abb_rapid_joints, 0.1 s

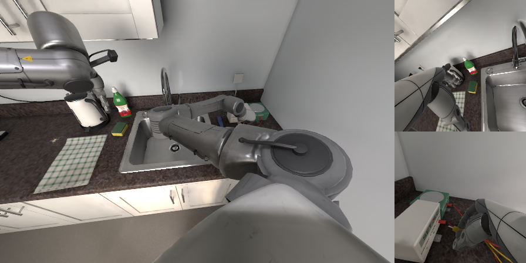R joints 77 1 116 103 -82 -38 55, 403 -660 90, 31 -30 -90, -69 -72 0, 0, tips 18 41 121, 20 61 123, 7 48 68, -11 46 60. L joints 111 37 -90 106 73 -75 97, 655 -55 354, 0 0 -100, -100 0 0, 104, tips 9 10 133, 25 -112 135, 6 -113 135, -11 -113 131. Torso joints 840. Base. Camera 119 -52 629, 53 -44 -73, -64 -77 0
T_ROB_R: MoveAbsJ [76.8,0.6,116.4,102.7,-81.6,-38.5,55.2], vmax, fine, tool0;
T_ROB_R: g_MoveTo 0.0;
T_ROB_R: Set_thumb [18.1,40.5,121.2];
T_ROB_R: Set_index [20.2,60.9,123.0];
T_ROB_R: Set_middle [7.3,48.5,67.5];
T_ROB_R: Set_ring [-10.7,46.5,59.7];
T_ROB_L: MoveAbsJ [110.8,36.9,-90.4,105.7,73.3,-74.9,96.7], vmax, fine, tool0;
T_ROB_L: g_MoveTo 103.7;
T_ROB_L: Set_thumb [8.8,9.9,133.1];
T_ROB_L: Set_index [24.9,-112.5,134.8];
T_ROB_L: Set_middle [6.5,-112.5,135.3];
T_ROB_L: Set_ring [-11.4,-113.3,131.3];
Set_torso [839.6];
Set_base [0.0,0.0,0.0];

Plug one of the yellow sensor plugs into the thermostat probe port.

T_ROB_R: MoveAbsJ [75.3,-0.4,116.3,101.5,-72.0,-37.5,43.9], vmax, fine, tool0;
T_ROB_R: Set_thumb [20.1,59.5,112.8];
T_ROB_R: Set_index [22.8,42.7,112.1];
T_ROB_R: Set_middle [7.2,48.0,67.9];
T_ROB_R: Set_ring [-10.7,46.3,60.0];
